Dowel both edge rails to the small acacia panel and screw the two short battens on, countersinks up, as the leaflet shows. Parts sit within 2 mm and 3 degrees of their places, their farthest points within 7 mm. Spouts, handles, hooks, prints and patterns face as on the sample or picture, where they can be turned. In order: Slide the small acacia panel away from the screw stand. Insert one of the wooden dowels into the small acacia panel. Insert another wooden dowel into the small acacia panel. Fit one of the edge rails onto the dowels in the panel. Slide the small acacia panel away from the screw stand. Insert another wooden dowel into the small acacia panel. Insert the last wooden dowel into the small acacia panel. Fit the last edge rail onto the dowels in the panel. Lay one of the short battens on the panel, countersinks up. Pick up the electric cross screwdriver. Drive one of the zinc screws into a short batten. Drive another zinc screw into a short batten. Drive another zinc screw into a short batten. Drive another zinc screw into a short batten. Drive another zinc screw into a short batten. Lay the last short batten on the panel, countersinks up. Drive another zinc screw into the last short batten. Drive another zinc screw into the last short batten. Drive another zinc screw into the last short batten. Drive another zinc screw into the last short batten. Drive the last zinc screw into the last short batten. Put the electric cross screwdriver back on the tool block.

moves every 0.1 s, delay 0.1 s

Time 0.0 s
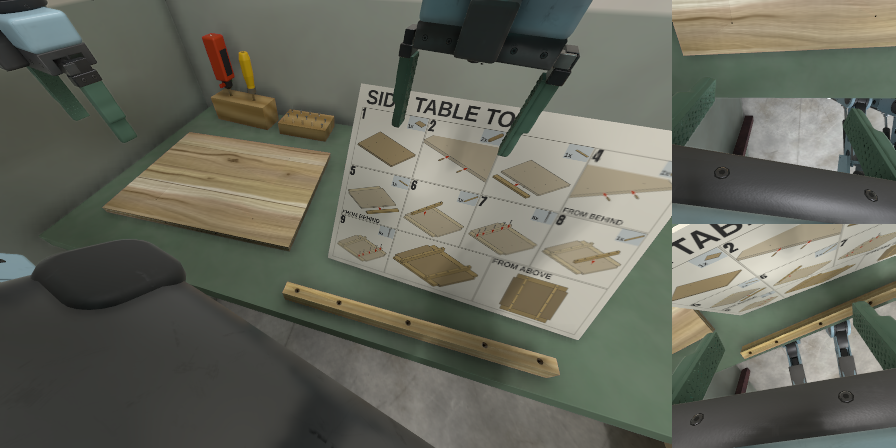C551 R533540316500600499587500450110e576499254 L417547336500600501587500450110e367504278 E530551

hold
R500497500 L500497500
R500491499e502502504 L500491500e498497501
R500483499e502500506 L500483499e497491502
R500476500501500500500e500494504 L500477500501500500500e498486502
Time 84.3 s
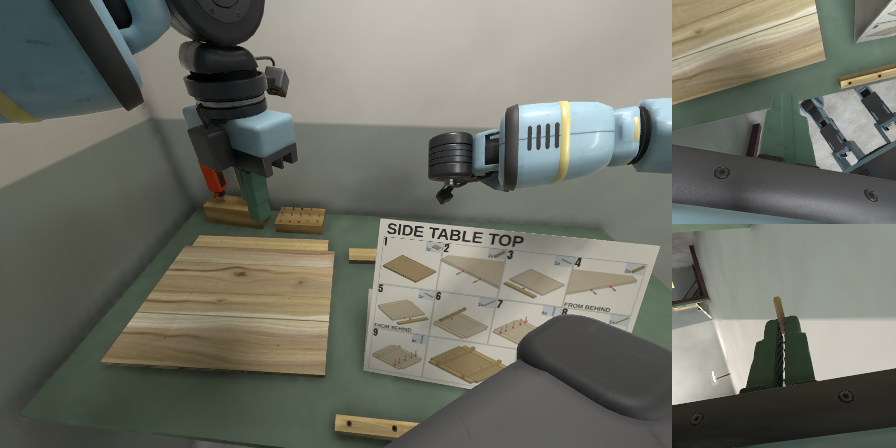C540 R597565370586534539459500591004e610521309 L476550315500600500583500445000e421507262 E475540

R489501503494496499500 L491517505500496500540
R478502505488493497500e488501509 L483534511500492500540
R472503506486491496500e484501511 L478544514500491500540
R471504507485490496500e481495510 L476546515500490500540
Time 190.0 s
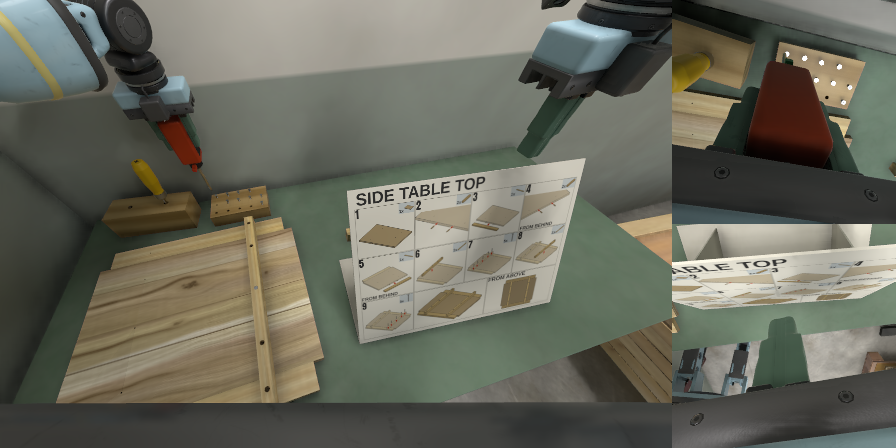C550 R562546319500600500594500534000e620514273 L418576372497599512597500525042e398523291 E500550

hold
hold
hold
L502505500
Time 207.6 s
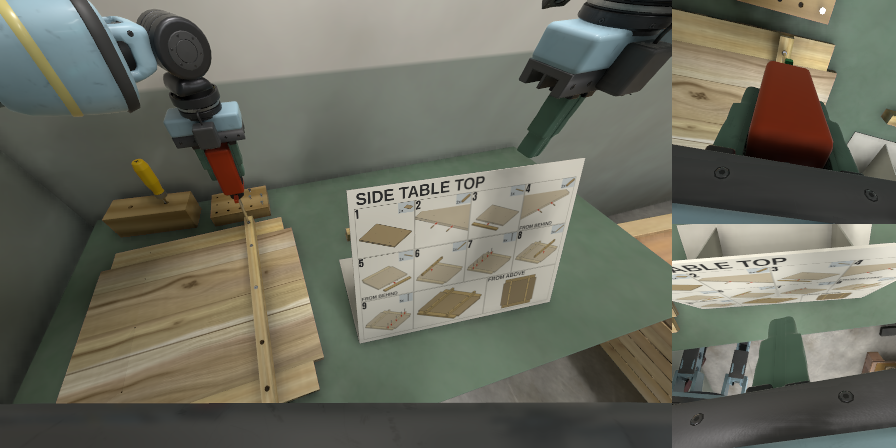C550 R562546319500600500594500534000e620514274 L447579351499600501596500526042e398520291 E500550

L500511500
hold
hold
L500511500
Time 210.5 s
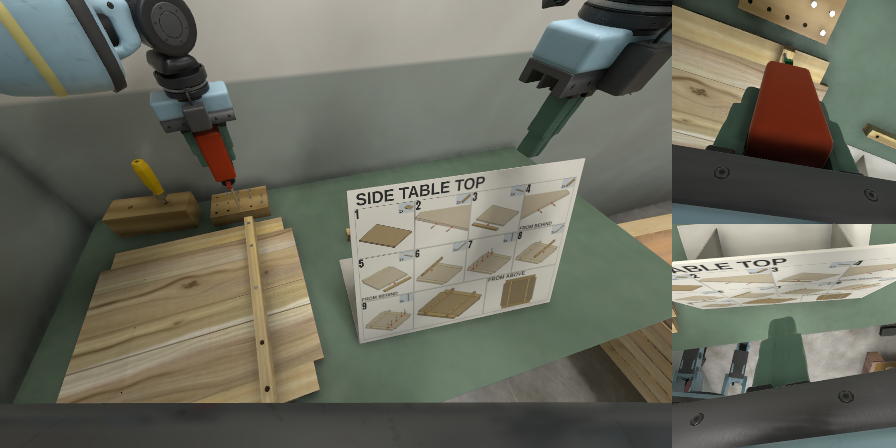C550 R562546319500600500594500534000e620514274 L443572355499600504591499542042e398516290 E500550

L484498515504482500500
L485498515504483500500e501496498
L485498515505483500500
L485497515505483499500
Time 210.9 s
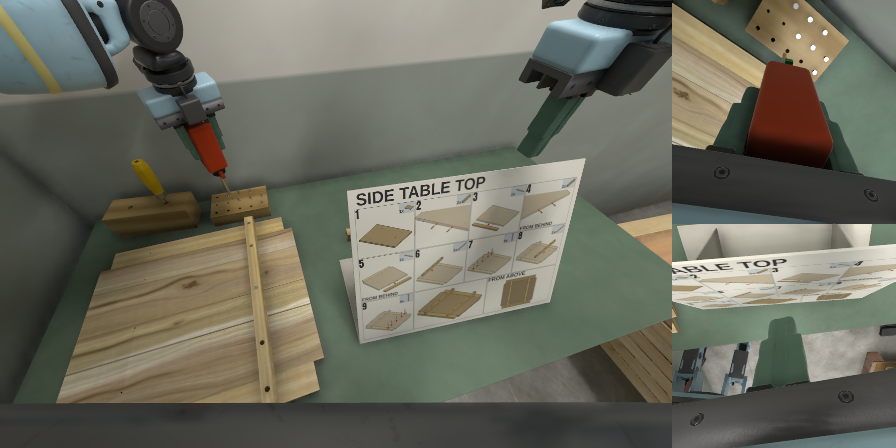C550 R562546319500600500594500534000e620514274 L436572362497599510576495565042e398516290 E500550

L485498515505483499500
L485499515505483499500
L489508511504487499500
L493516507502492499500
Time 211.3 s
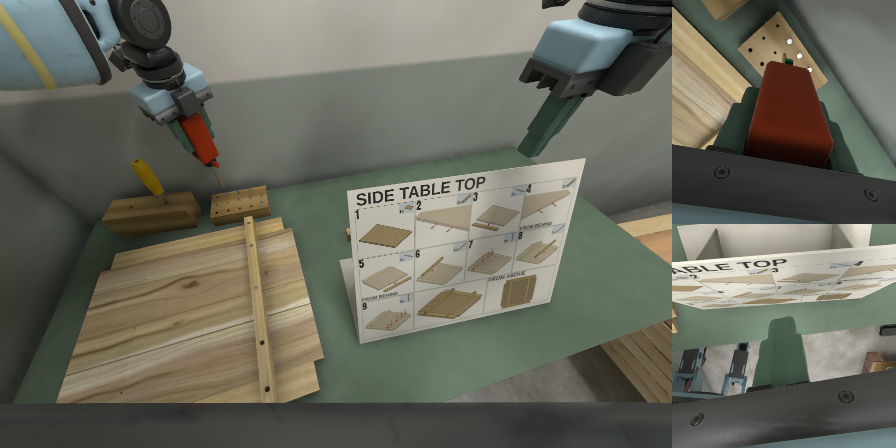C550 R562546319500600500594500534000e620514274 L429571369495598517557489582042e399517290 E500550

L496512503501496500500
hold
hold
hold
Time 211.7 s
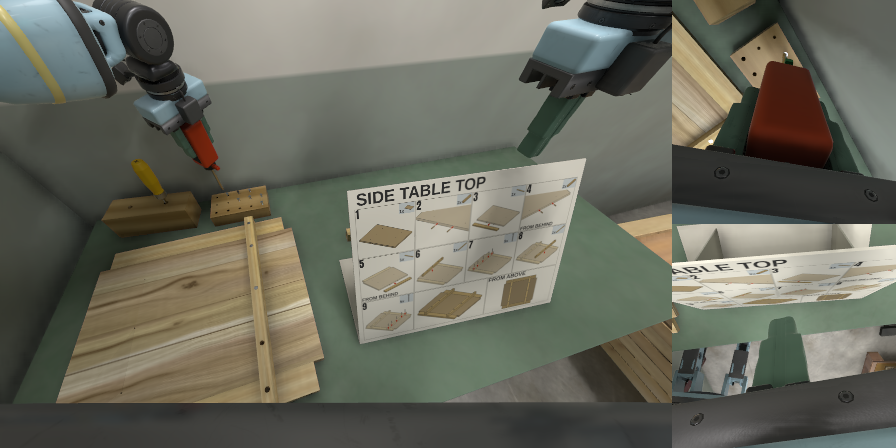C550 R562546319500600500594500534000e620514273 L427576371495598519550487586042e398519290 E500550

hold
hold
L502505502500501500500
L504511503
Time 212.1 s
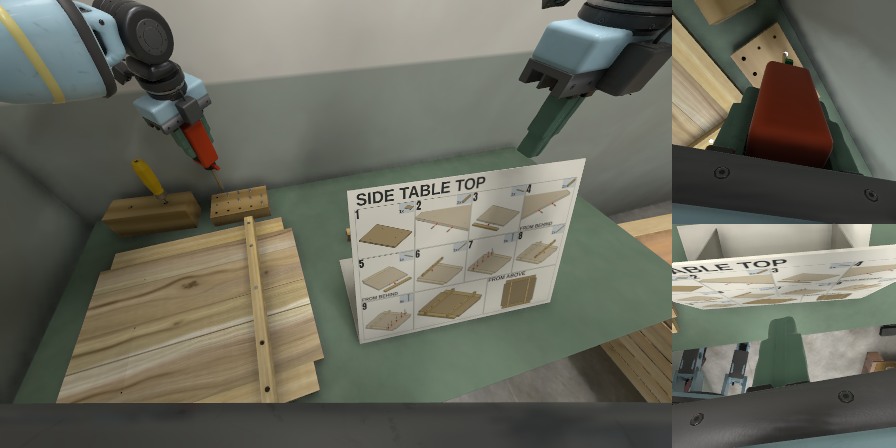C550 R562546319500600500594500534000e620514274 L427576371495598519550487585042e398519290 E500550

L503511502
L501507501
L500506500
L500508499
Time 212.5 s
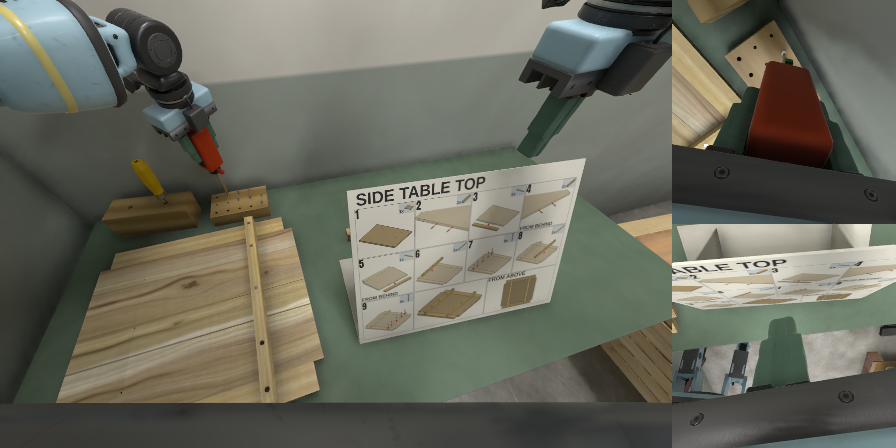C550 R562546319500600500594500534000e620514274 L428580372495598519551486585042e399521291 E500550

hold
L499508499
hold
hold
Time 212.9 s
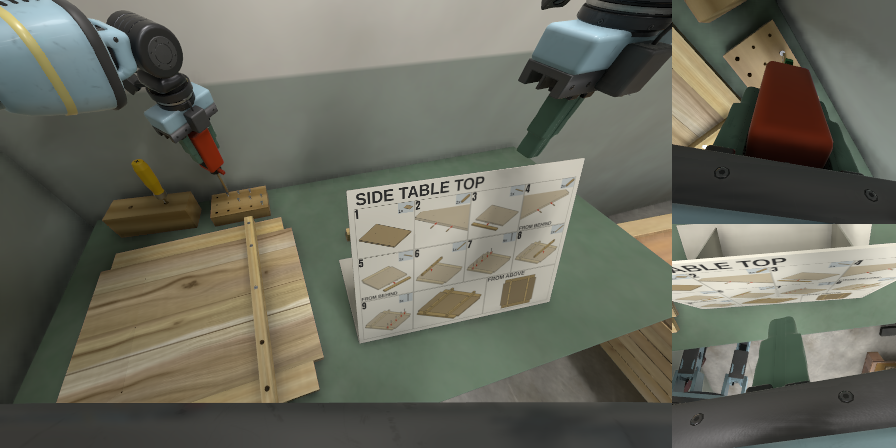C550 R562546319500600500594500534000e620514274 L429580372495598521551485585042e398521291 E500550

hold
hold
hold
hold
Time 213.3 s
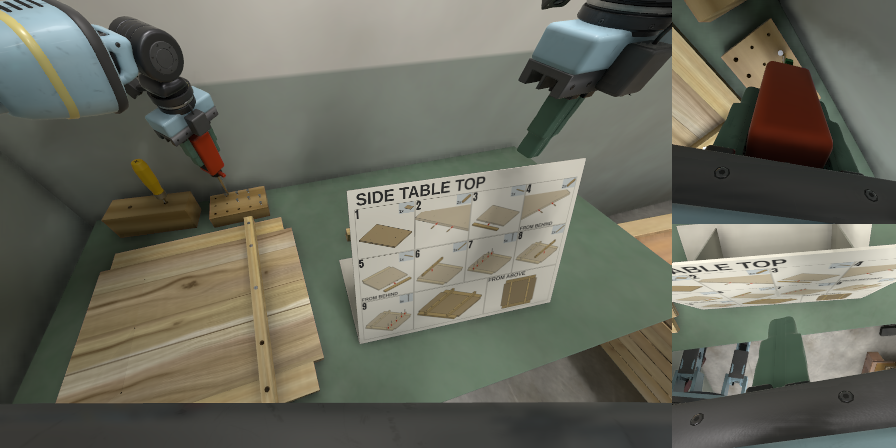C550 R562546319500600500594500534000e620514273 L428582372495598519551486585042e398522291 E500550

hold
L499497500
L499485500e504491500
L500472499e504484497
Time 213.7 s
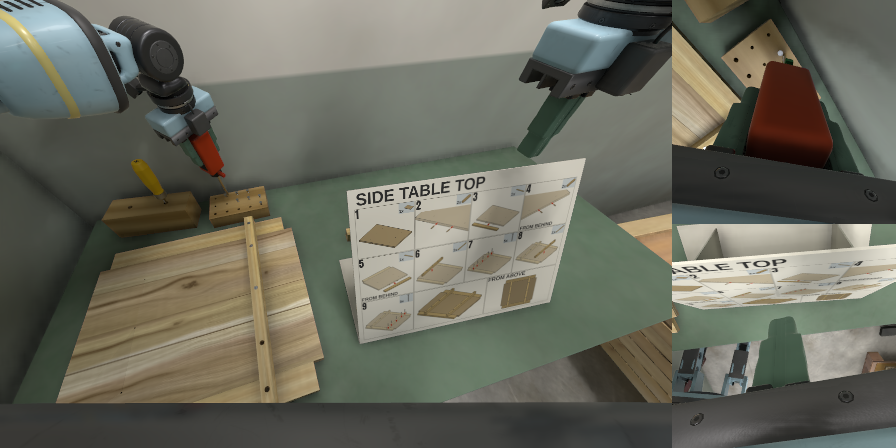C550 R562546319500600500594500534000e620514273 L428582372495598519551486585042e398522291 E500550

L501466499
L501470500
L500482500
L500493500
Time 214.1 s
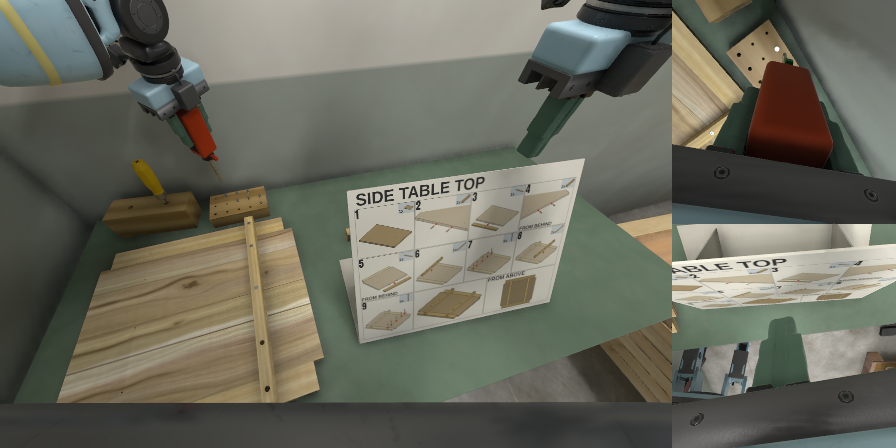C550 R562546319500600500594500534000e620514274 L428569372495598519551487585042e400517291 E500550

hold
hold
L498514499
L496525498
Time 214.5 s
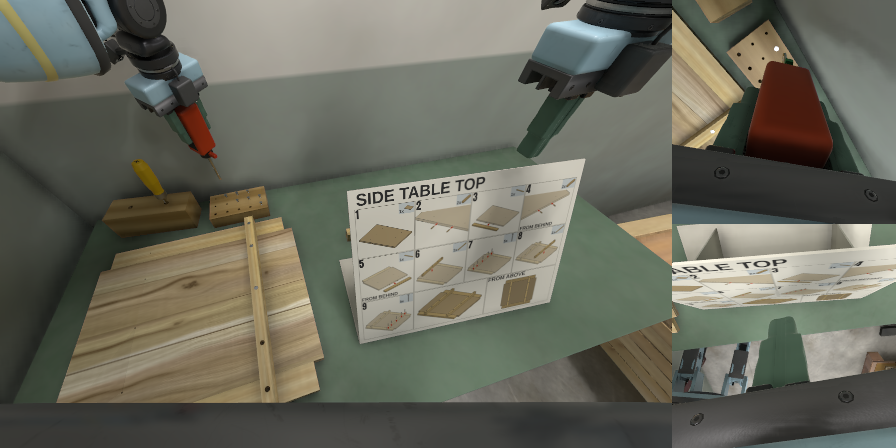C550 R562546319500600500594500534000e620514274 L428569372495598519551486585042e400516291 E500550

L496520498
hold
hold
hold
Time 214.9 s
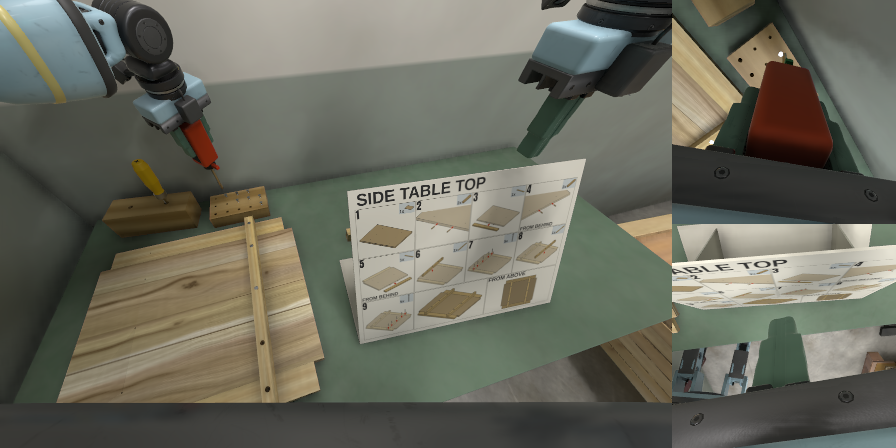C550 R562546319500600500594500534000e620514274 L427576371495598518551487585042e398519290 E500550

hold
hold
L501505498
L501510496
L500511497
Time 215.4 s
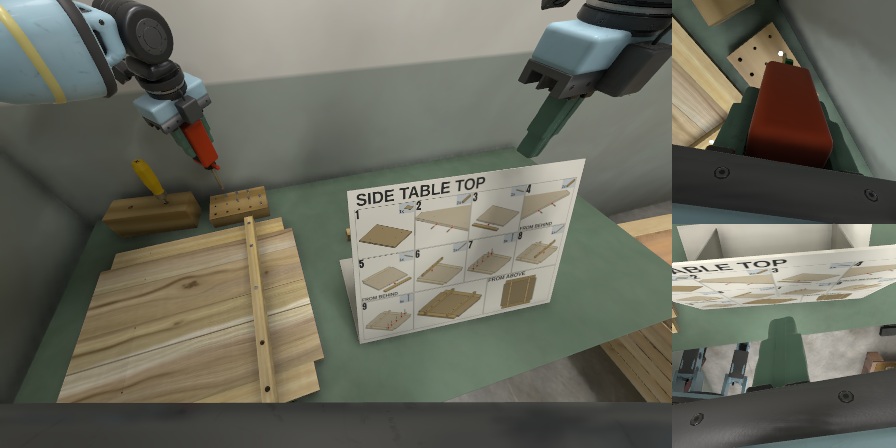C550 R562546319500600500594500534000e620514274 L427577371495598519551487585042e398520290 E500550

L500507499
L500506500e501500501
L500506500
hold
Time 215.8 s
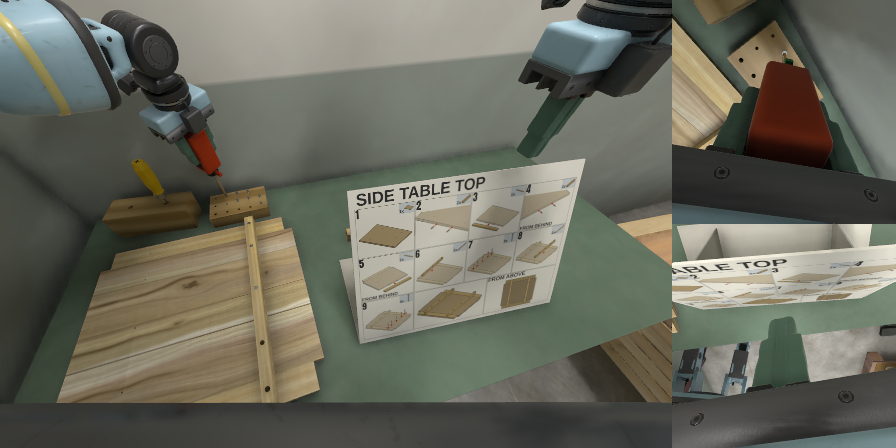C550 R562546319500600500594500534000e620514274 L427580371495598519551486585042e397521290 E500550

hold
L499505500499500499500
hold
hold
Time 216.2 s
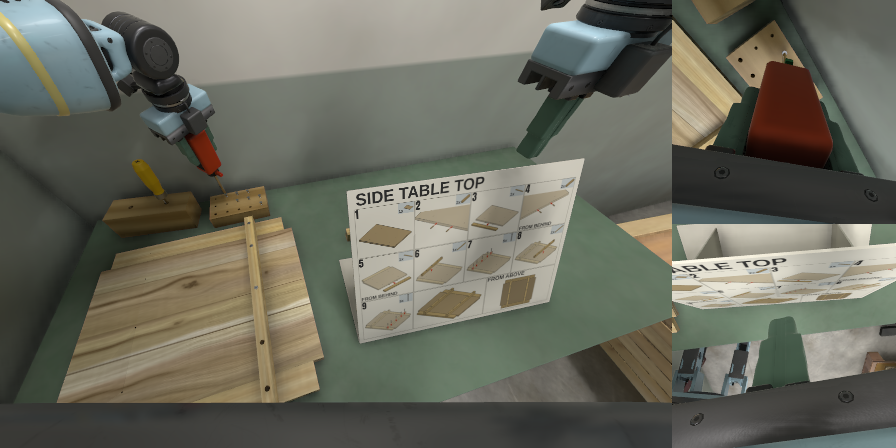C550 R562546319500600500594500534000e620514274 L427580371495598520551485585042e397521290 E500550

hold
hold
hold
hold
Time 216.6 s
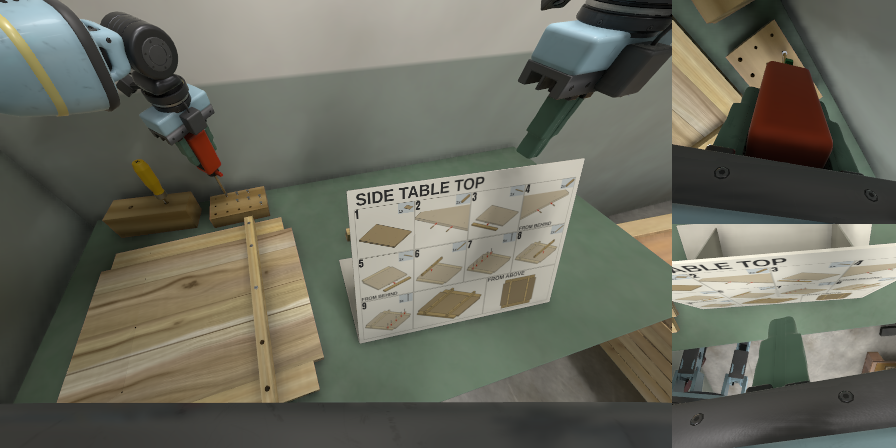C550 R562546319500600500594500534000e620514274 L427580371495598520551485585042e396521290 E500550

L499492500
L499479500
L500468501
L501469499
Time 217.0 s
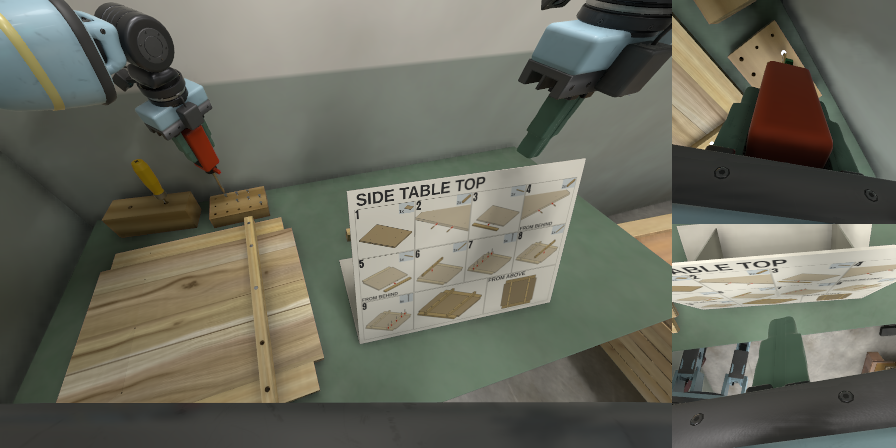C550 R562546319500600500594500534000e620514273 L427577370496598519551486585042e397519290 E500550

L501481499
hold
hold
hold
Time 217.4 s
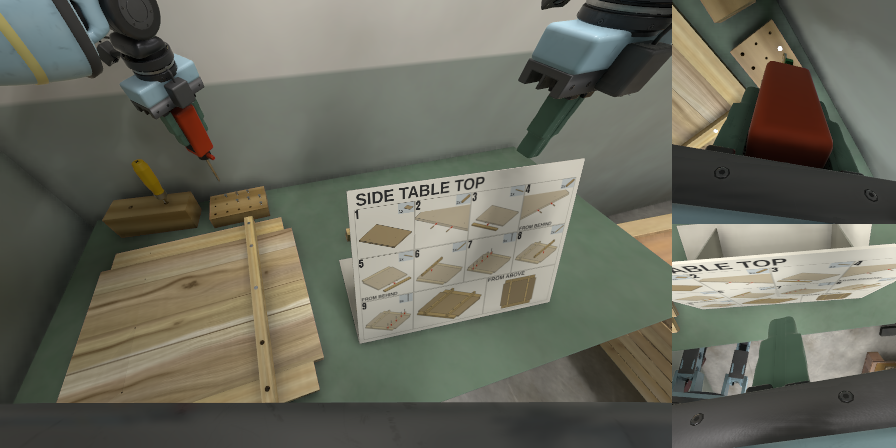C550 R562546319500600500594500534000e620514274 L427568370496598519551486585042e398517289 E500550

L498513499e497503499
L496525498e495507500
L497520498
hold
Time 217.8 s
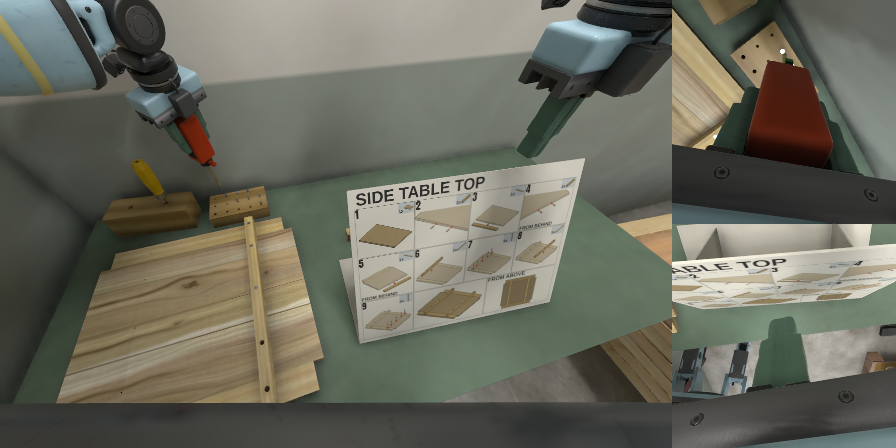C550 R562546319500600500594500534000e620514274 L426574370496598519551486585042e397518289 E500550

hold
L500498500
L500500500
L502505501
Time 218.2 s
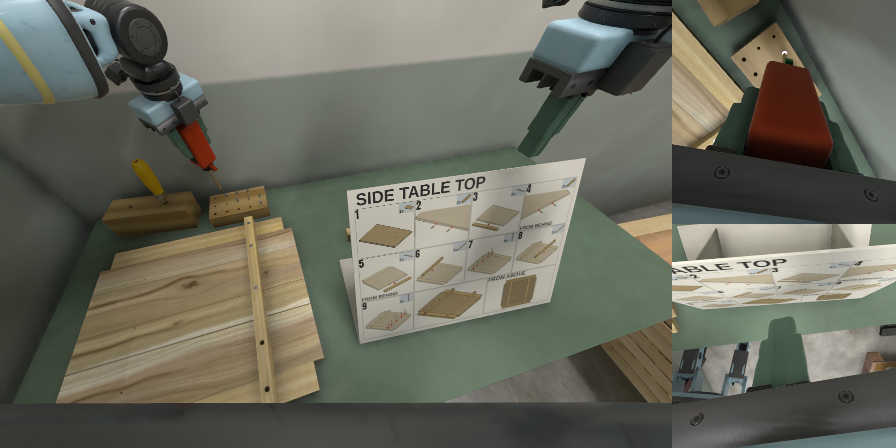C550 R562546319500600500594500534000e620514274 L426576370496598519551486585042e396519289 E500550

L505509501500499501500
L504509501
L502507500
L500505500
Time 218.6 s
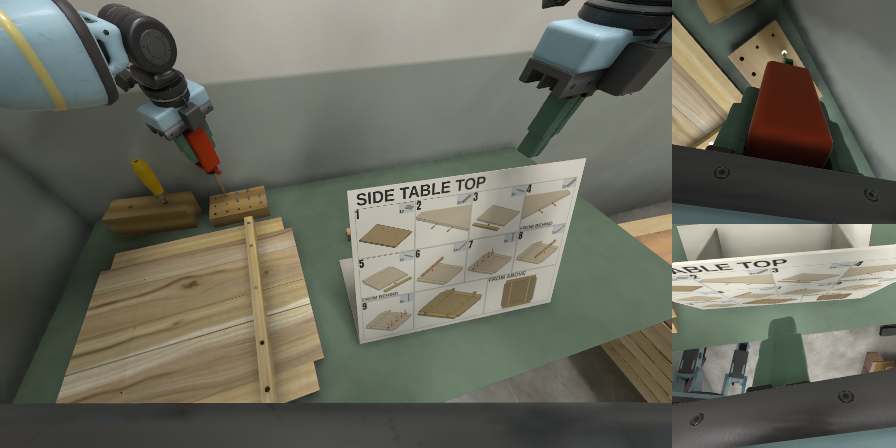C550 R562546319500600500594500534000e620514273 L428579370495598519550487585042e397520290 E500550

L499505499
L499505499
hold
hold
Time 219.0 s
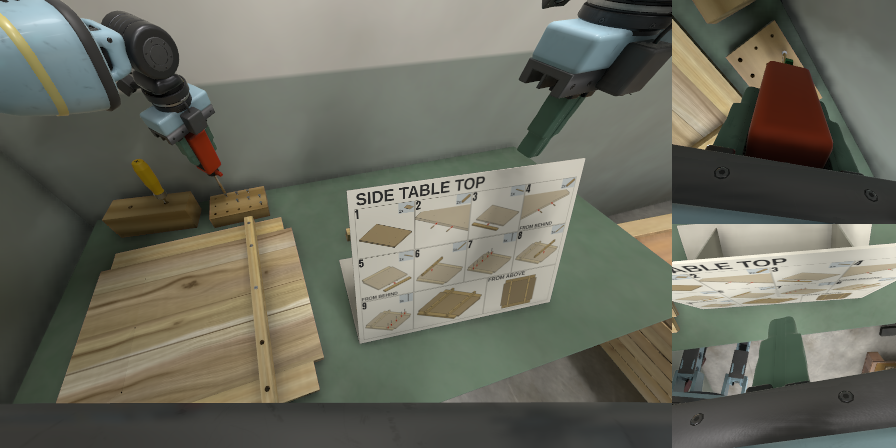C550 R562546319500600500594500534000e620514274 L427580371495598520550485585042e397521290 E500550

hold
hold
hold
L500491500
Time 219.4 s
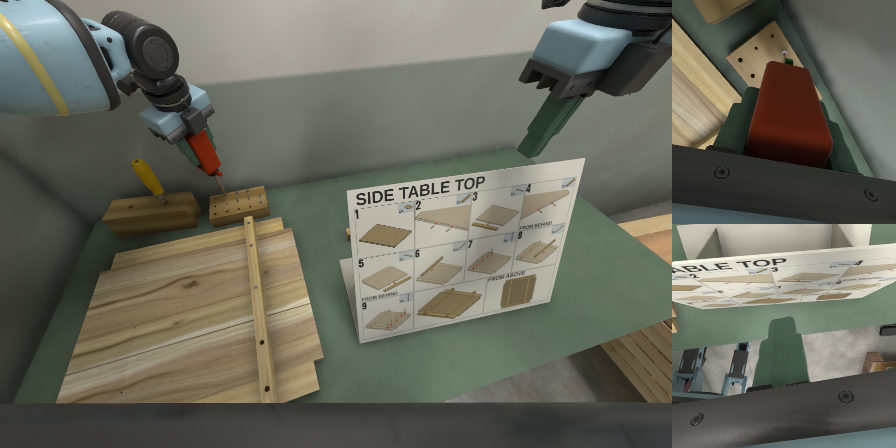C550 R562546319500600500594500534000e620514274 L427580370494598520550486585042e397521290 E500550

L500478500
L500468500e505484498
L501470499
L501481499
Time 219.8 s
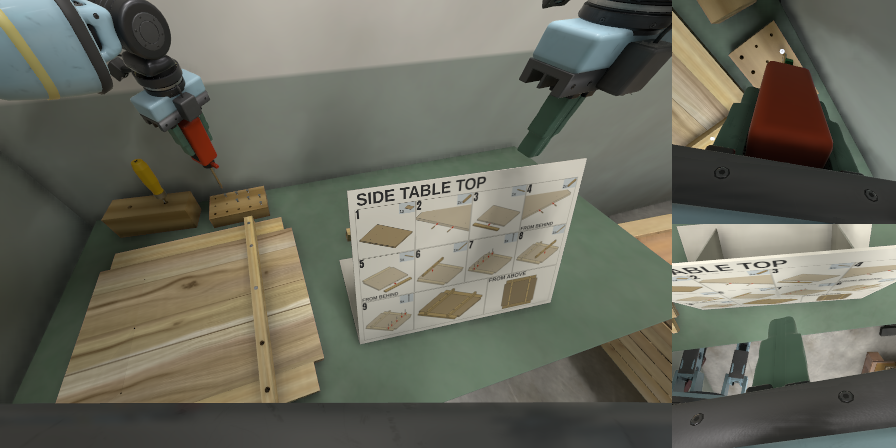C550 R562546319500600500594500534000e620514273 L427573370495598518550487585042e398517290 E500550

hold
hold
hold
L498512499
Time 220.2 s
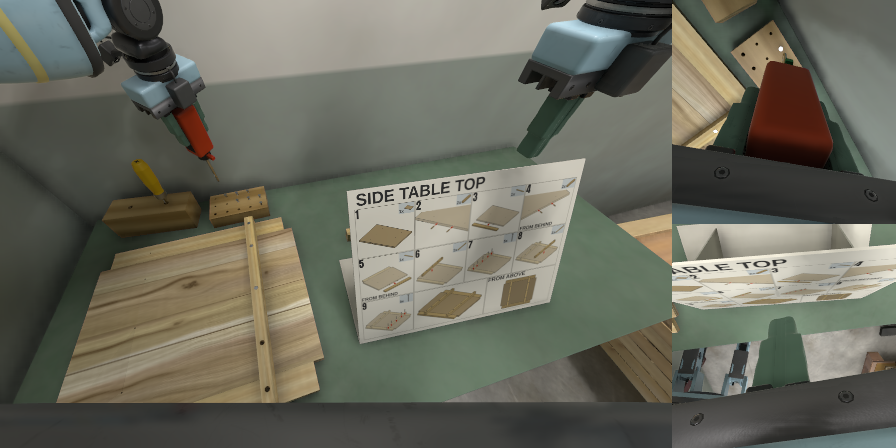C550 R562546319500600500594500534000e620514274 L428569370495598519550487585042e399515289 E500550

L496524498
L496520498
hold
hold
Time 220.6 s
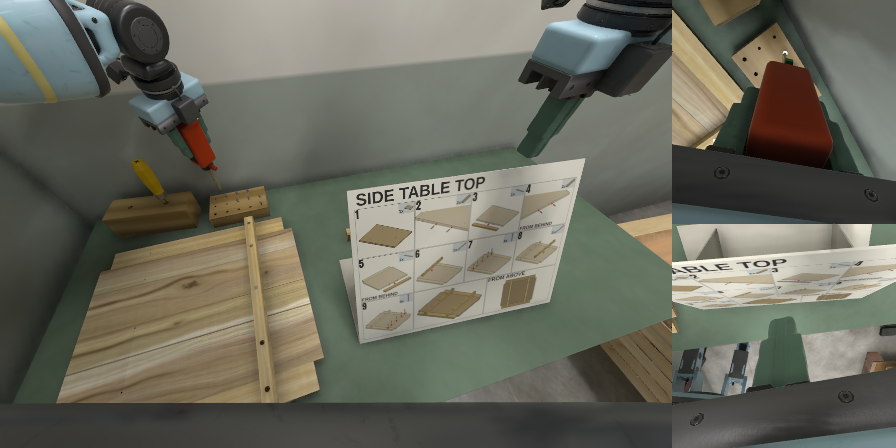C550 R562546319500600500594500534000e620514273 L426576370495598519550487585042e397519289 E500550

hold
L500499500
hold
L501503501
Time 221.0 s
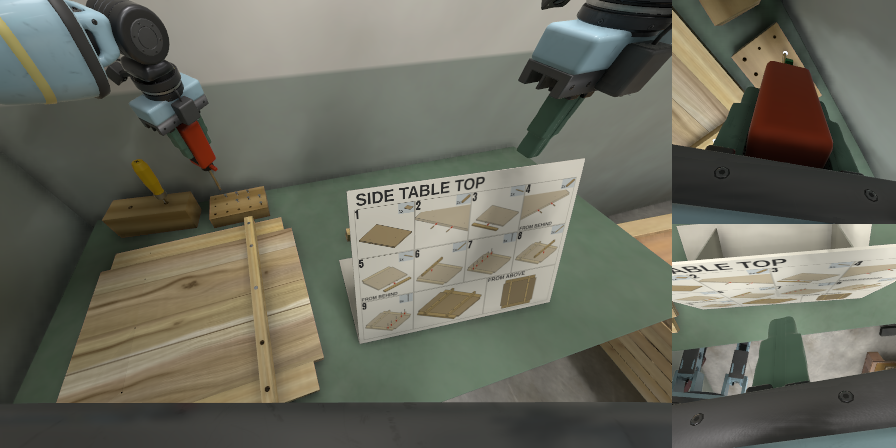C550 R562546319500600500594500534000e620514274 L426576370495598519550486585042e396519289 E500550

L503508502500501500500
L503511502
L502509501
L501506500
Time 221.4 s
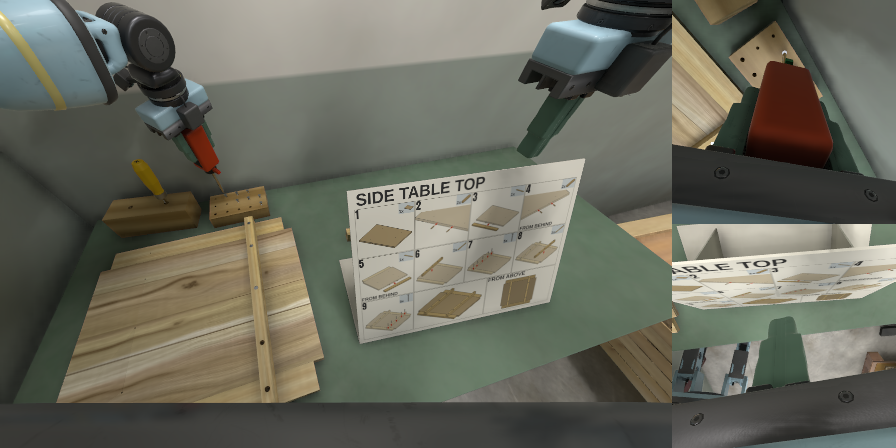C550 R562546319500600500594500534000e620514274 L427579370495598518551487585042e397520290 E500550

L500506500
L499506499
hold
hold
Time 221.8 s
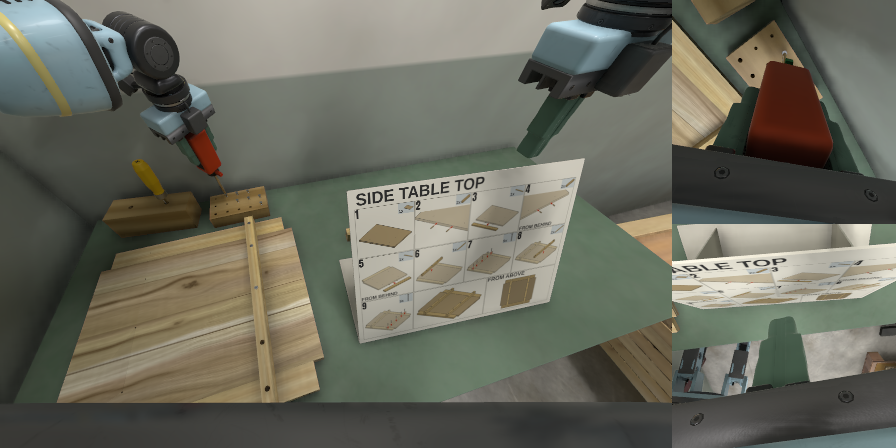C550 R562546319500600500594500534000e620514274 L427581371495598520551486585042e397521291 E500550

hold
hold
hold
hold
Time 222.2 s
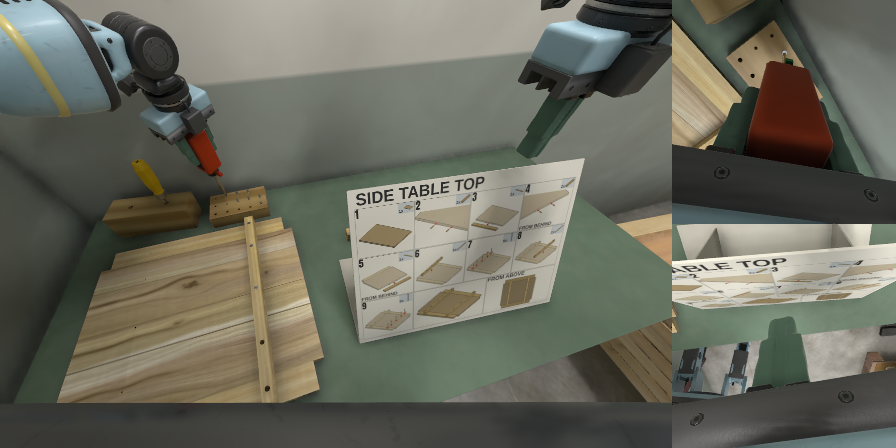C550 R562546319500600500594500534000e620514274 L427580371495598520551486585042e396521291 E500550

L499492500
L499479500e504488498
L500469501
L501470499
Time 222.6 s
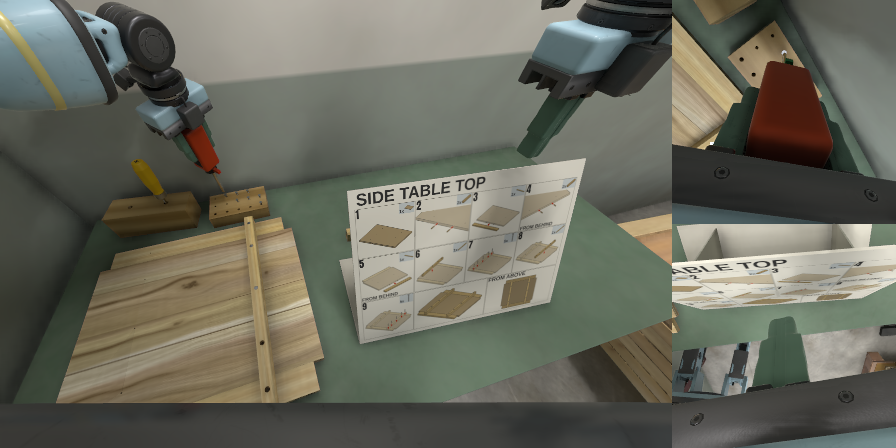C550 R562546319500600500594500534000e620514273 L427577370495598518551487585042e397519290 E500550

L501481499
hold
hold
L500499500
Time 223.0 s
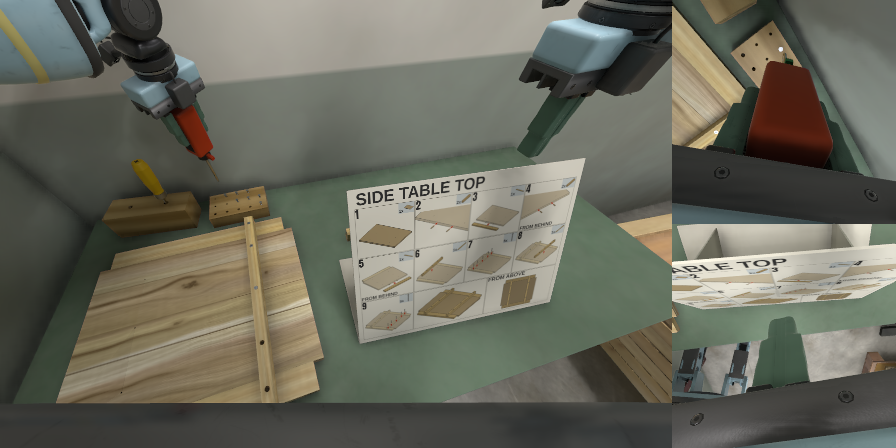C550 R562546319500600500594500534000e620514274 L427569370495598519551487585042e398516289 E500550

L500498500500501500500
L500499501499506500500
L499500502498511501500
L498501502498514502500
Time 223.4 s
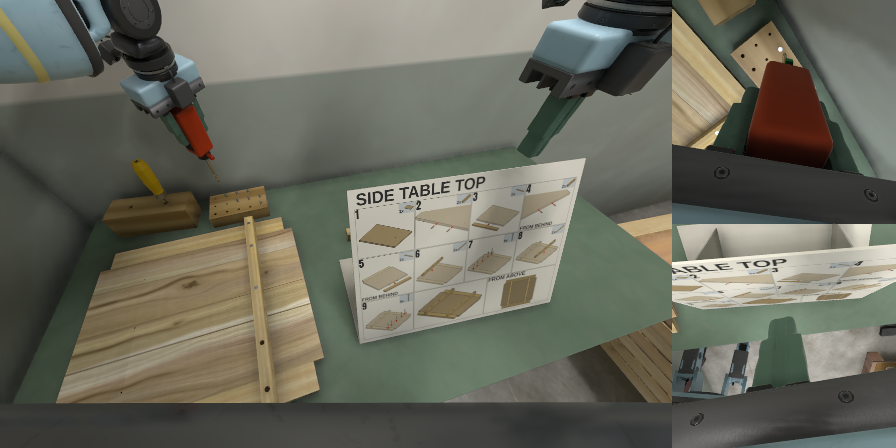C550 R562546319500600500594500534000e620514274 L427569371496598518554487583042e399516290 E500550

L498501502497516502500
L498500503497516502500
L499500503498516502500
L499500502498517502500e505501503
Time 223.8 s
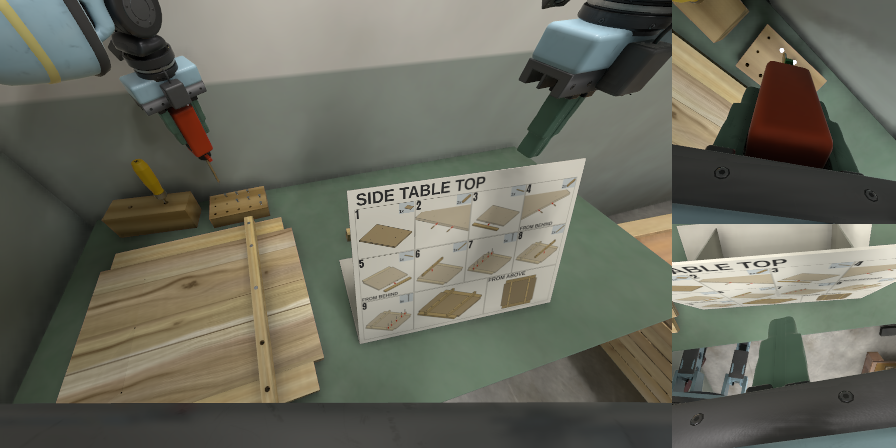C550 R562546319500600500594500534000e620514274 L426569372496599515572492569042e401518291 E500550

L498500502497517501500
L498500503497516501500
L498501503498516501500
L498501503498517502500
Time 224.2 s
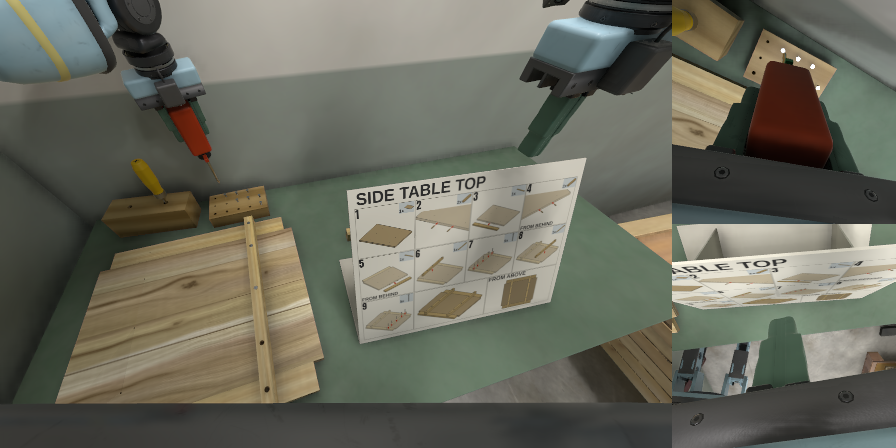C550 R562546319500600500594500534000e620514274 L426570373498599511587496549042e403519293 E500550

L498502502498516502500
L499509501498511501500
L499516501499507500500e500507502
L500512501e500502500
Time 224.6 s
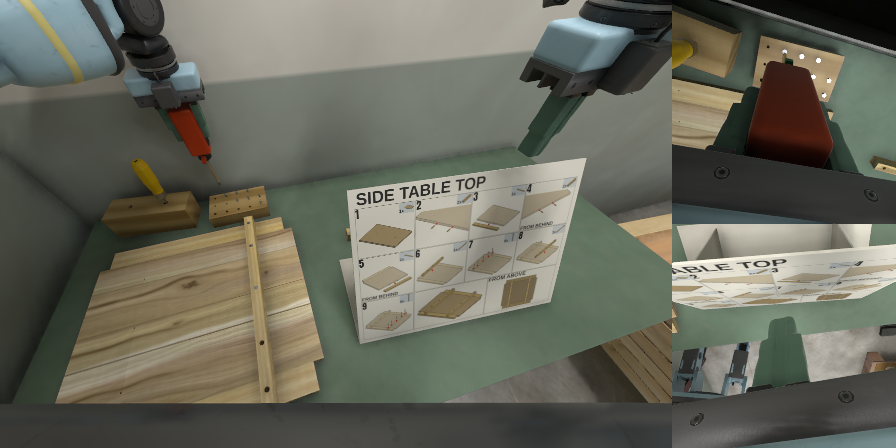C550 R562546319500600500594500534000e620514274 L425572374498600509596500528042e405522295 E500550

L500503500
hold
hold
hold
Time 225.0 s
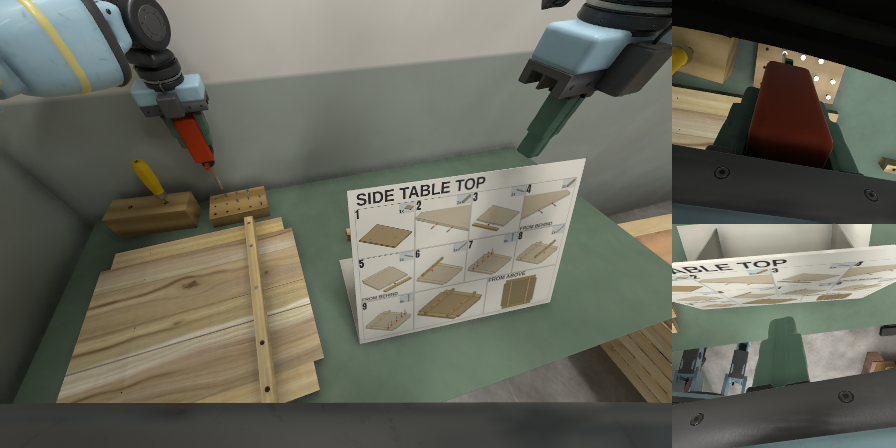C550 R562546319500600500594500534000e620514274 L425576374498600509597500525042e405523295 E500550

hold
L501505499
L502510498
L502511498
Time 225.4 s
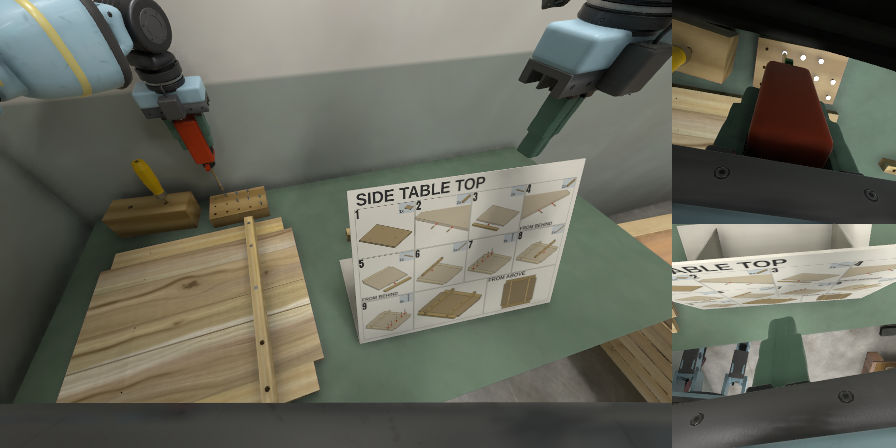C550 R562546319500600500594500534000e620514274 L425577374498600509597500526042e405523295 E500550

L501508499
L500506500
L500507499499500501500
hold
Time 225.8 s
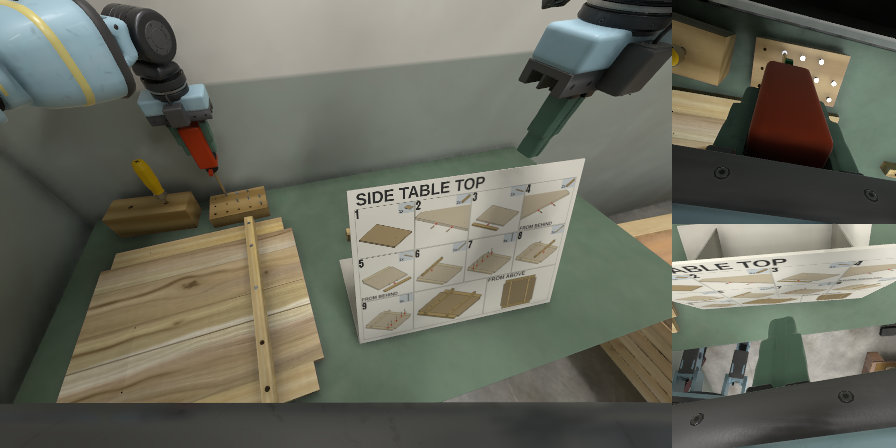C550 R562546319500600500594500534000e620514274 L426580374498600509597499526042e404525295 E500550

hold
hold
hold
hold
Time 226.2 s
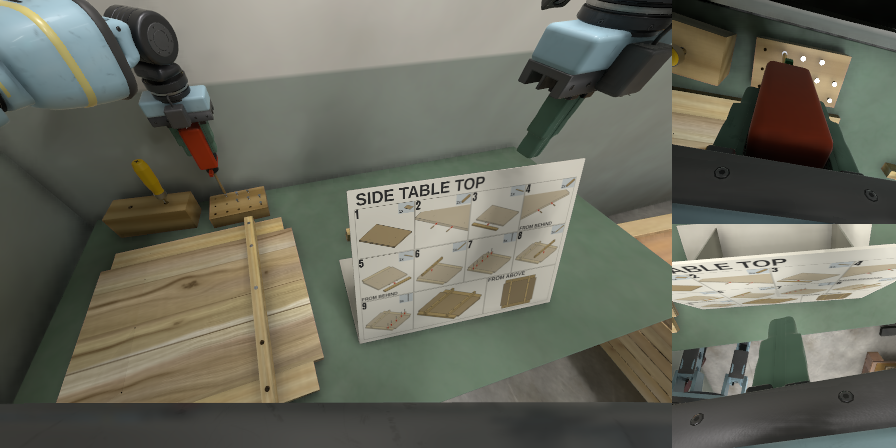C550 R562546319500600500594500534000e620514274 L426580374498600509597500526042e404525295 E500550

hold
hold
hold
L499492500
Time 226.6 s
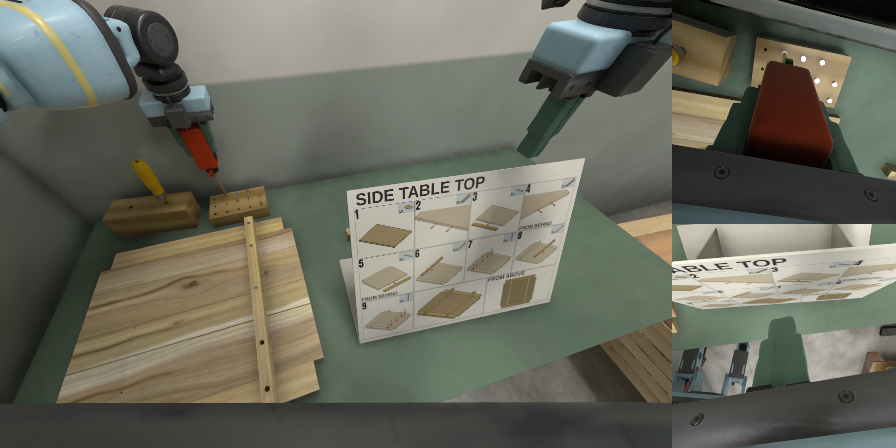C550 R562546319500600500594500534000e620514274 L426580374497600509597500526042e404525295 E500550

L499478500
L500468500
L501470499
L501481499
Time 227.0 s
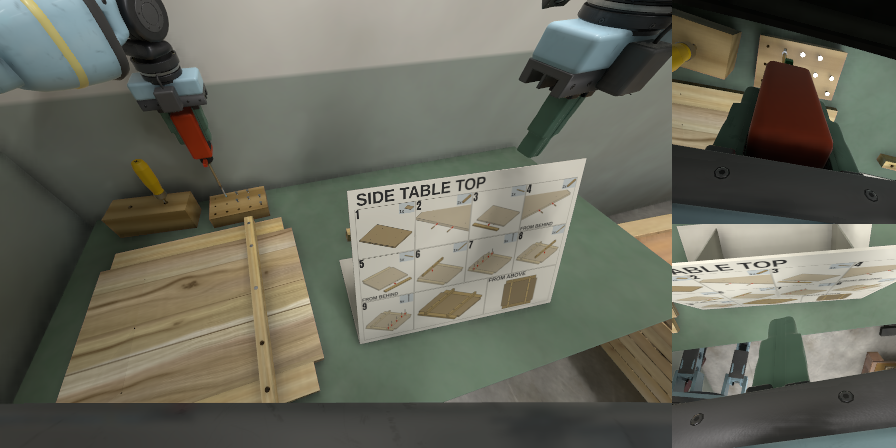C550 R562546319500600500594500534000e620514274 L425571374498600508597500526042e406522295 E500550

hold
hold
hold
L507496484500496499500e485491491
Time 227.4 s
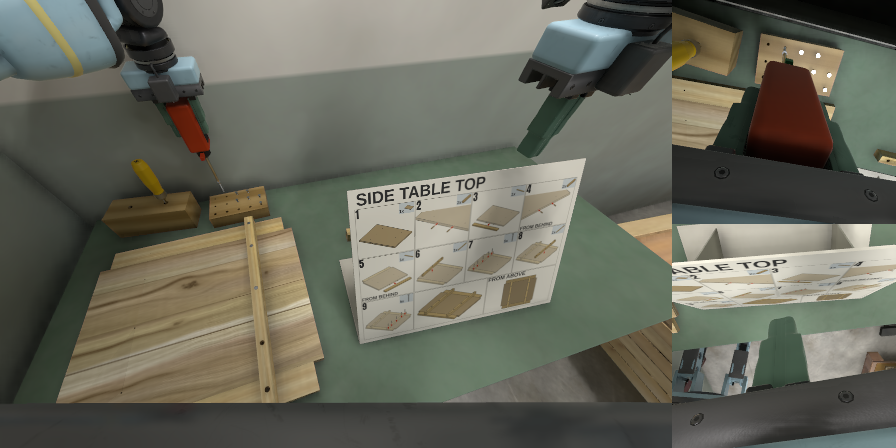C550 R562546319500600500594500534000e620514273 L426568374497600508597500526042e406520295 E500550

L515493468500492499500e473484482
L519491457499490499500e471484479
L521492454498489499500e475488480
L522492454499488499500e479487481
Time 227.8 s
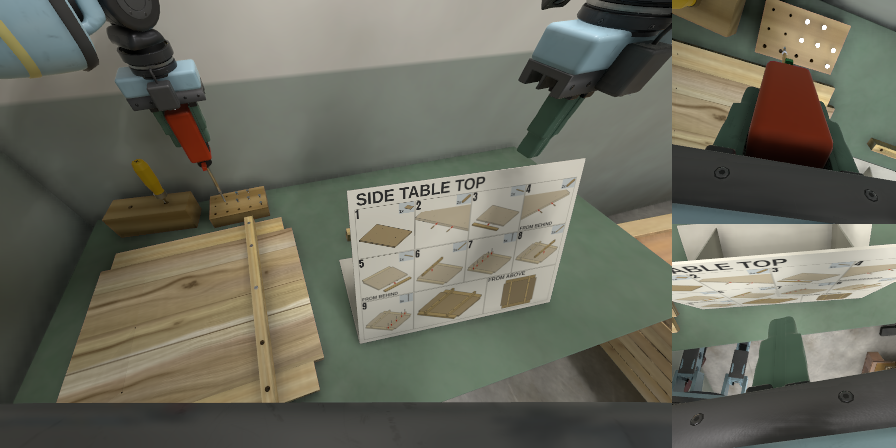C550 R562546319500600500594500534000e620514274 L432566360498600507593499537042e397516289 E500550

L523495454498488499500e482491483
L523495454498489498500e486491485
L524497454499489498500e489491487
L524498454499489499500e492490488
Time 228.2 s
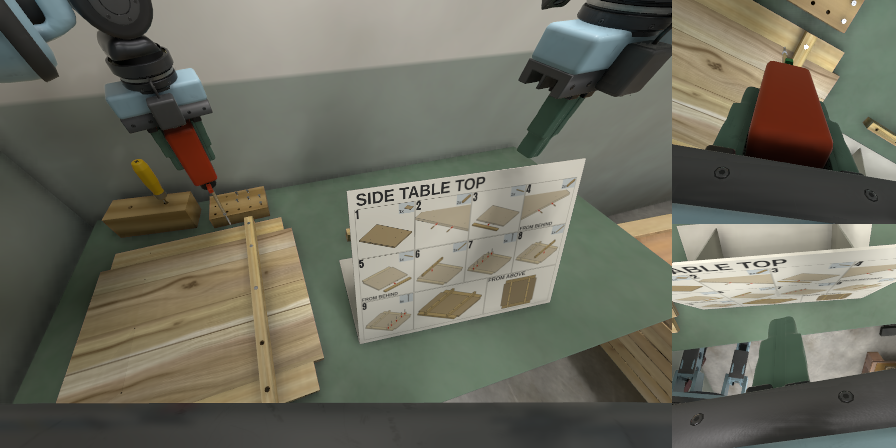C550 R562546319500600500594500534000e620514274 L441564340498600506585498553042e389511281 E500550

L524497454499490499500
L524498454498490499500
L524497455498489499500
L523497454498489499500
